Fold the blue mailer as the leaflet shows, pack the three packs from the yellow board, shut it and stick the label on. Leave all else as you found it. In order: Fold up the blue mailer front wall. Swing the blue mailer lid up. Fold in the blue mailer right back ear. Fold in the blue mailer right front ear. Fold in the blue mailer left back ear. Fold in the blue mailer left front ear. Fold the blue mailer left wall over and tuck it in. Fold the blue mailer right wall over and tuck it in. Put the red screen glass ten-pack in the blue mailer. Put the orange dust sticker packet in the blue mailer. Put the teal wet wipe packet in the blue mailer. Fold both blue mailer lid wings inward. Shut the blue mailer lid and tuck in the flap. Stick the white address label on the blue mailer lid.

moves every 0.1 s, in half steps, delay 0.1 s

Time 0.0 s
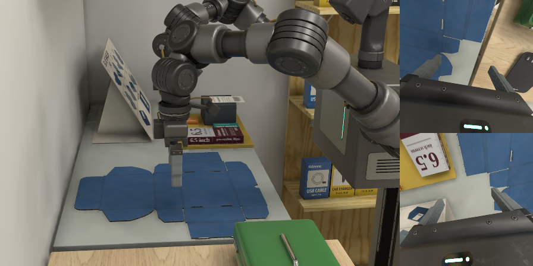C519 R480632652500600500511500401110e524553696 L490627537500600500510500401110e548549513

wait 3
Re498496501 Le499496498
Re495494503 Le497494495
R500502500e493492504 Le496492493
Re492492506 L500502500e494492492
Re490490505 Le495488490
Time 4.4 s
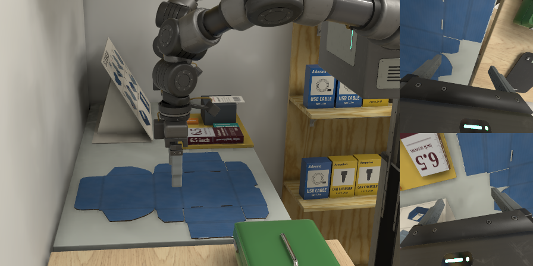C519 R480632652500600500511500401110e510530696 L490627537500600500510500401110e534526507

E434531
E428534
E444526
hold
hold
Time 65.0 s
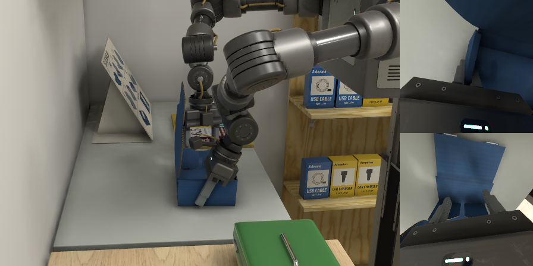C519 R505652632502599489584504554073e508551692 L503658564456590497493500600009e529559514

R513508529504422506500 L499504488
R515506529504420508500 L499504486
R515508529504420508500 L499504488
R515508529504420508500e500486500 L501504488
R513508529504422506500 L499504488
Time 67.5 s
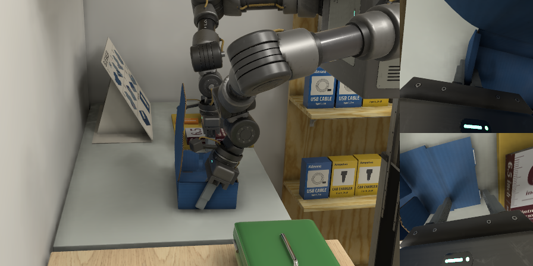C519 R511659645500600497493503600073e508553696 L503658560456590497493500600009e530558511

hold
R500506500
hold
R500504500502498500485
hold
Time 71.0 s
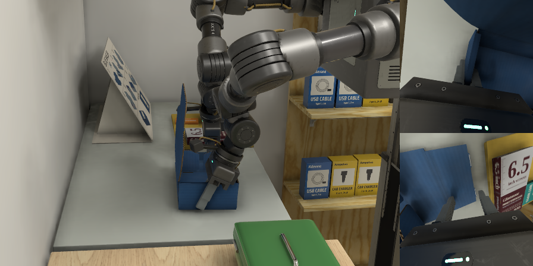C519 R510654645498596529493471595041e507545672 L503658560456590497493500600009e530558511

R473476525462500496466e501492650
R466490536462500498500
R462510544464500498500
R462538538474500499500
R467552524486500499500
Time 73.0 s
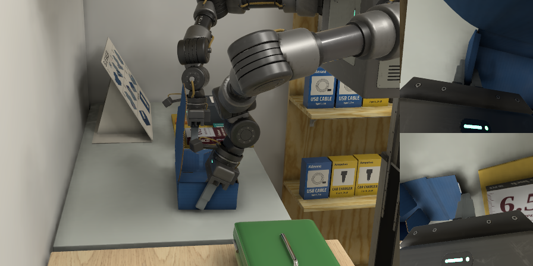C519 R499656652498598479493521598000e515552717 L503658560456590497493500600009e531558510

R497472472462504510500 L498504502
R497474468464504512500
R496478464468506511500e526520543
R496482462472508511500e519520529
R497490470480506509500
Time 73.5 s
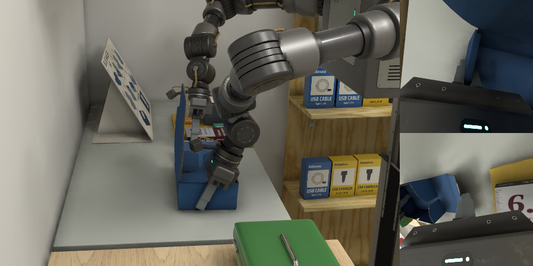C519 R499650646489588454494546589000e521556730 L503658559456590496493500600009e530558510

R499494482488504507500
hold
hold
hold
R499490484490502502512
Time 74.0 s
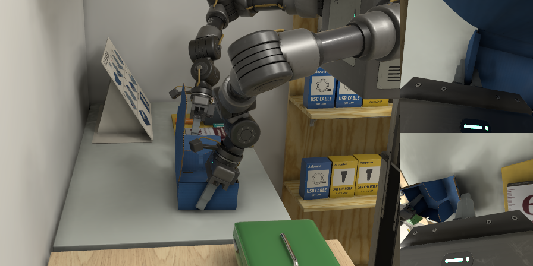C519 R498649643484584448494551586000e523557731 L503658560456590497493500600009e530558510

R499476470480504505528
R500468460472506507500
R500466456472508509528
R500474450474510511500
R499480442476512511510
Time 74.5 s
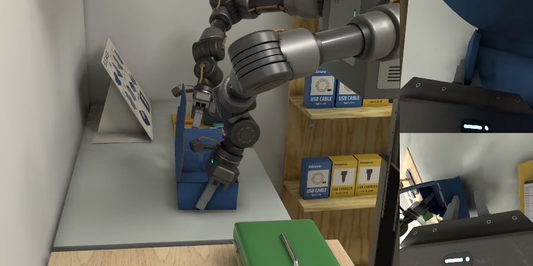C519 R498643636478574436494564576043e526562735 L503658560456590497493500600009e530558510

R501490436480510509500
R505496428486508507505e484538461
R506506422494508506500e471532441
R506514420502508508497e463524426
R505518428516506507500e454508410
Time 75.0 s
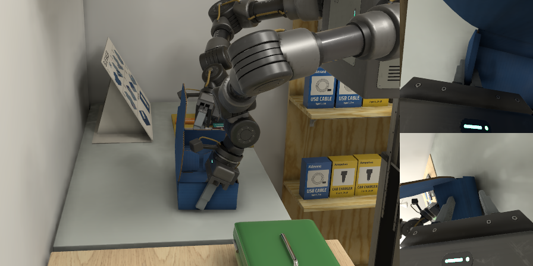C519 R499640620467563430495573568057e522571726 L503658560456590497493500600009e530558510

R503516442526504507500
R502508464524502505500
R501504482
hold
hold
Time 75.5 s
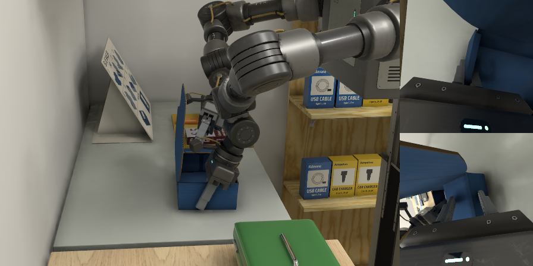C519 R500642611463571440495563577054e515568713 L503658560456590497493500600009e530558510

hold
hold
R502508494514500499495
R502514492528500501491
R502518492538498502500
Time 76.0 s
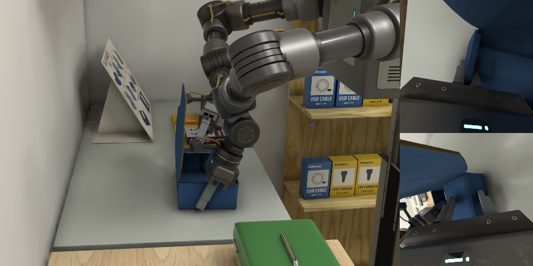C519 R500643611463574443495559580052e513565707 L503658560456590497493501600009e530558510

R502516490538498502500
R502520492538498502500
R502520494538500502492
R500522496538500502500
R500520496538500502497e499472382
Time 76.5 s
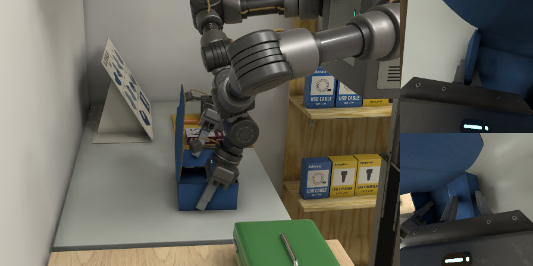C519 R500646611461587469493531595039e507556683 L504658559458590496493501600009e530558510

R500520498538500502500e505480388
R500522500536500502500
R498530502528500501500
R498540504520500501500
R498546504512500499500
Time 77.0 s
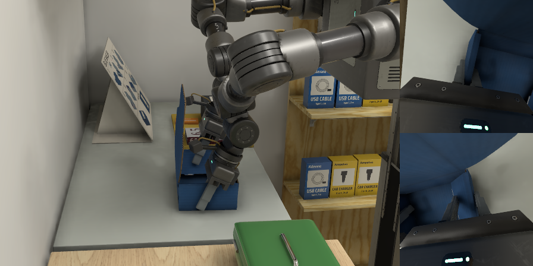C519 R500650611460591494493504600037e509554662 L504658559458590497493500600009e530558510

R498544504
R498528502506502500497
R500514504508500502487
R498502506510500502500
R498500510510500502490
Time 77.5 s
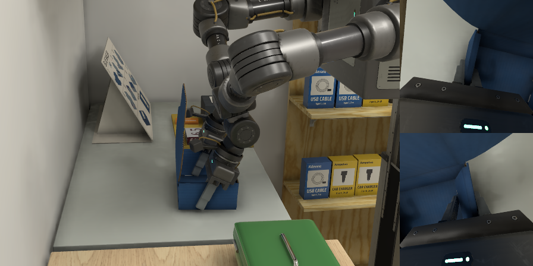C519 R500657612459591500493497600033e510558658 L503658560456590497493500600009e530558510

R498500510504500500490
R498498510500500500490
R496498510494502500490
R496496510490502500490
R498498506496500500490
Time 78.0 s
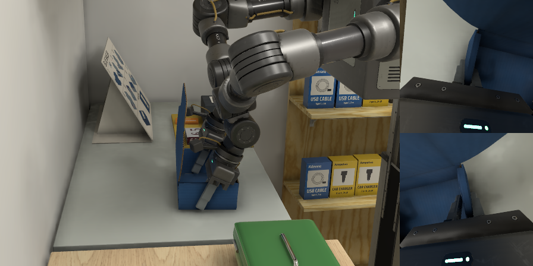C519 R500657613459591498493500600019e509558663 L503658560456590497494500600009e531558510

R498498504502500500491
R500498500504500500493
R500498500502500500493
R500498496500500500495
hold
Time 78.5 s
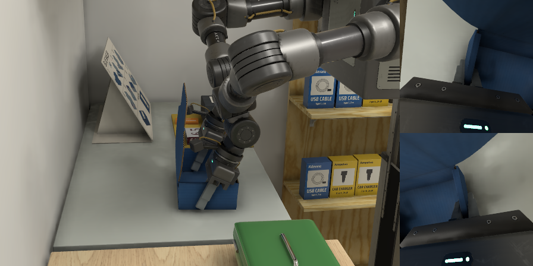C519 R499656615459591498493500600009e509558663 L503658560456590497493500600009e530558510

hold
R500504496498500508508
R500508496497500516500
R502512496497500518500
R502514496
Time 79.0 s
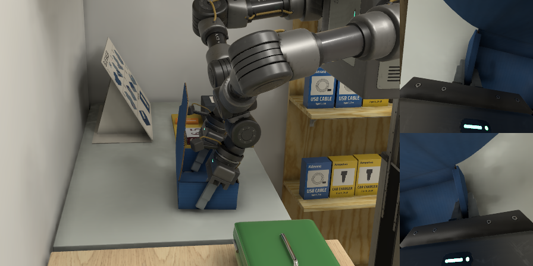C519 R499657615455589497494500600009e510559661 L503657560456590497494500600009e530558510

R502518496498498508500
R502522498498498508500
R504524498
R504528498498498510500
hold
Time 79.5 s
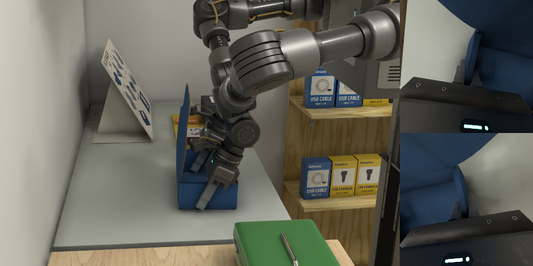C519 R499657614453588497494500600010e510560661 L503658560456590497493500600009e530558510

R502528498498500510508
hold
R502526498
hold
hold
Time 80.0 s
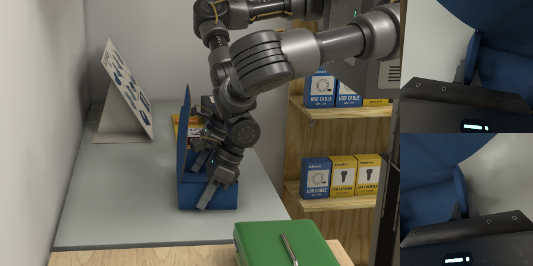C519 R499658614454589497493500600009e510560661 L504658560456590497493500600009e530559510

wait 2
R502518498498500508516 L496502502500500504517
R502512498498500504500 L496502502500500502500
R500504496500498502500 L496500500
R502490496500500500500e500488494 L498500500
R514454497e498462490 L498500500500498502500
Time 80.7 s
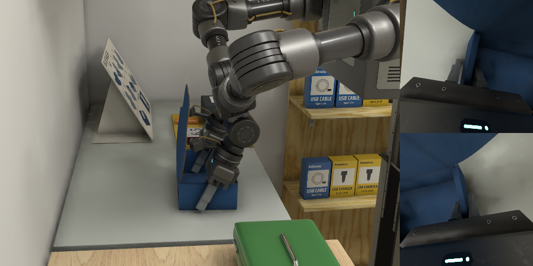C519 R500657614457590498493500600009e509559662 L503657560456590497494500600026e530558510

R530416503498500502540e496428490 L502492500
R541398516498498500540e497394488 L514460501500500500500
R544404536500498494540e498396508 L528422503500502500520
R545430570499498486540e493420560 L538398496498506498500
R544454598497498478538e489452611 L541400486496512496500
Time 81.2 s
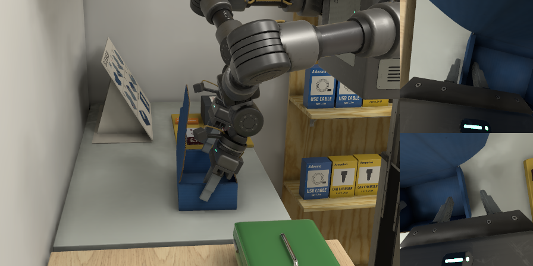C519 R508638620460592496492501600077e509539664 L508646560456590498495500600043e530549510

R537476618495498474500 L537420474492524492500
R532484625495498472500 L530442463492532490500
R522490625497498472500 L528456453489538488500
R514494624497496472500 L528462449491540488500
R508500624495496472500e553504688 L528462449489540488500
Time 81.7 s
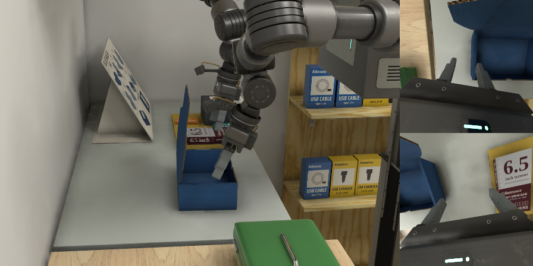C519 R515634647480598492491506599100e510536703 L515631551462593502520506598046e538536497

R502504628495496472500 L528462451489540488500
R498506628495498472500 L528462455489540488500
R495504618497498474500 L524466457491538488500
R497504578497498482500 L517478467494526492500
R499502532
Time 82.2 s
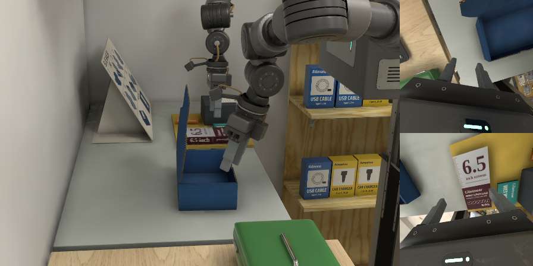C519 R515634675500599488490512599100e526538736 L521623541471596505549510587046e551531483

hold
hold
hold
hold
R502500502
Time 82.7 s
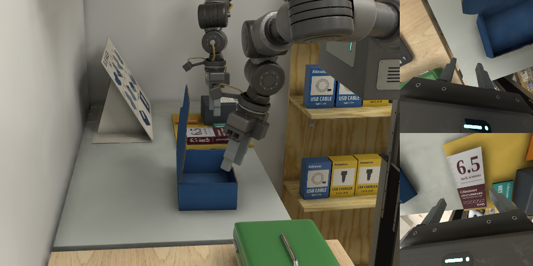C519 R515635675501599488490512599100e526538737 L521623540472596505549510586046e551530483

R502500502 L502498500
hold
hold
hold
R498532502
R498564504e490536490
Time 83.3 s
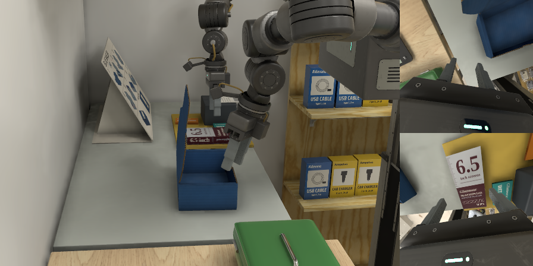C519 R515635676501599488490512599100e526539737 L521623540472596505549510586046e551530483

R498588506
R496584504
R498568504 L500502500
R500546502500500502475
R500524500
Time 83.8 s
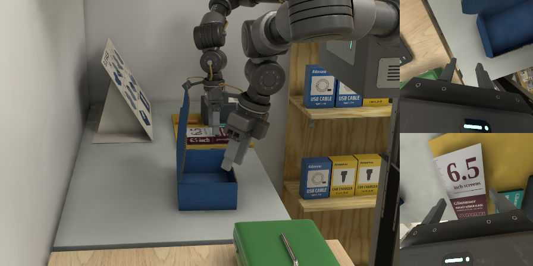C519 R514652677502599488490512599100e524550735 L521623540472596505549510586046e551530483

hold
hold
hold
hold
hold
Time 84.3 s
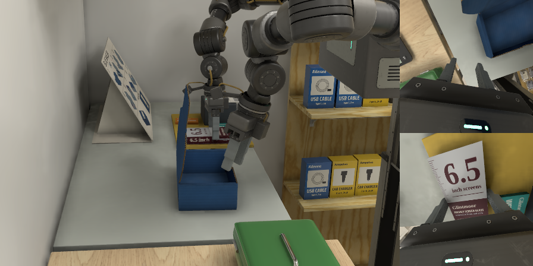C519 R514654676501599488490512599087e524551735 L521623540472596505549510586046e551530483

hold
R500494500
R500458500
R500416496500504500500
R503398474498516500500
R506410450498528502500e485442473
R507442424496542502500e468460445
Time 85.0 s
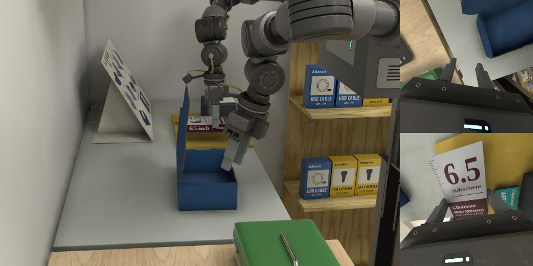C519 R515641674500599487496513599087e524541735 L521623540472596505549510586046e551530483

R502470410496550504500
R504492404494556502500
R504498404494556504500
R504498404492556504500
R504500404494556504500
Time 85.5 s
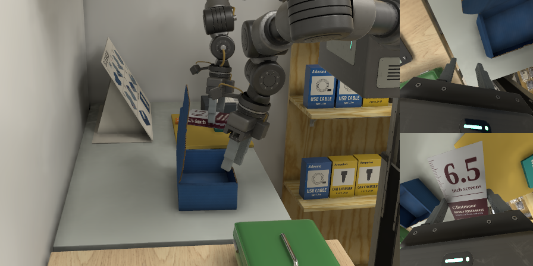C519 R515635653491599486536517592087e514539715 L521623540472596505549510586046e551530483

R502500404494556504500e464500375
R500500404494556506500e472492369
R498500402494556506500
R498500402494556504500
R496498404494556504500
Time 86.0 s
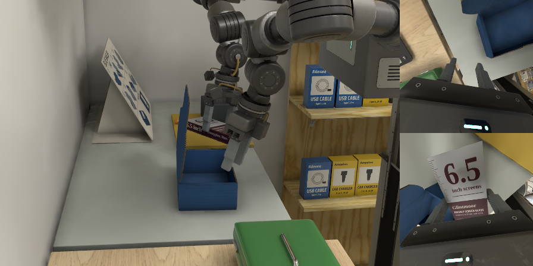C519 R515636630481597488572523566087e507539685 L521623540472596505549510586046e551530483

R498500406494556504500
R496502406494556504500
R496500404494556504500e522492371
R494500404494556506500e530482373
R496500408494552506500e535486382
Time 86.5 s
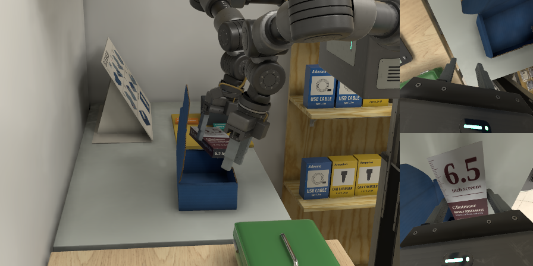C519 R514636608474596494593527526087e510538656 L521623540472596505549510586046e551530483

R497500440496536504500
hold
hold
hold
R500498502
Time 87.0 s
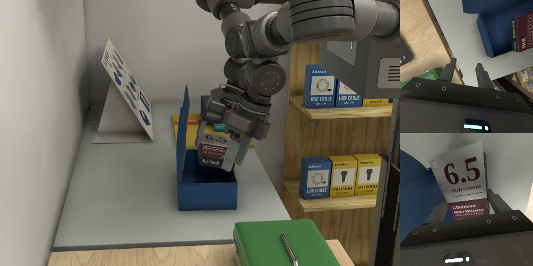C519 R513636598470595498595530506087e513538646 L521623540472596505549510586046e551530483

hold
hold
R500498496
hold
hold
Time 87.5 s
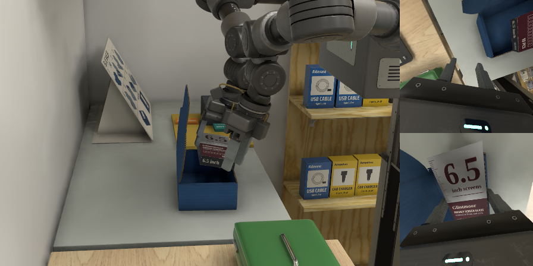C519 R513636597470596498595530506087e514538646 L521623540472596505549510586046e551530483

hold
hold
R486506463500500494500
R473516433501500488500
R469540433501502486500
